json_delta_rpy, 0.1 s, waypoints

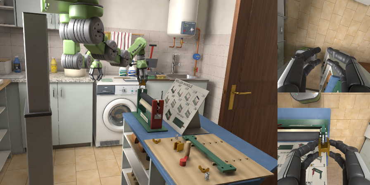R 563 216 251, 13 -1 -99, 11 99 0, 22, tips 18 -18 146, 18 20 146, -18 20 146, -18 -19 146. L 326 597 197, 0 0 -100, 99 11 0, 16, tips 18 16 147, 18 -16 147, -18 -16 147, -18 16 147. Base. Camera -118 -1154 524, 42 88 -23, 91 -42 6

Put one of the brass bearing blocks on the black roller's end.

{"right": {"position": {"x": 0.2, "y": 0.0, "z": -6.1}, "rotation": {"roll": 0.2, "pitch": -0.1, "yaw": 0.1}, "grip": 0.07, "thumb": {"thumb_x": -0.1, "thumb_y": 26.9, "thumb_z": -13.6}, "index": {"index_x": -1.0, "index_y": -39.0, "index_z": -22.0}, "middle": {"middle_x": -1.0, "middle_y": -39.0, "middle_z": -22.0}, "ring": {"ring_x": -1.0, "ring_y": 37.0, "ring_z": -21.0}}, "left": {"position": {"x": 0.1, "y": 0.2, "z": -0.6}, "rotation": {"roll": -0.4, "pitch": 0.0, "yaw": -0.2}, "thumb": {"thumb_x": 0.0, "thumb_y": 0.7, "thumb_z": -1.0}, "index": {"index_x": 0.0, "index_y": 0.3, "index_z": 0.2}, "middle": {"middle_x": 0.0, "middle_y": 0.4, "middle_z": 0.1}, "ring": {"ring_x": 0.0, "ring_y": -0.4, "ring_z": 0.1}}, "base": {"forward": -0.3, "left": 0.3, "turn_left": 0.0}}
